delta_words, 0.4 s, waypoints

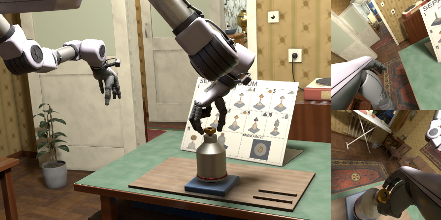R 108 380 1375, 0 100 2, -98 1 -18, 40, tips 15 19 124, 23 74 125, 5 75 125, -11 40 66, -27 38 59. L -223 351 1777, 0 100 0, -21 0 -98, 96, tips 15 12 123, 26 -105 124, 5 -106 125, -16 -106 122, -40 -102 103. Base. Camera 575, -1 22 97, 100 6 0

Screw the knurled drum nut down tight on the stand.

R up 1 tipnear 1 ccw 7 close 13t500505500i500491500m500491500r500500500l500500500 L right 0 tipaway 0
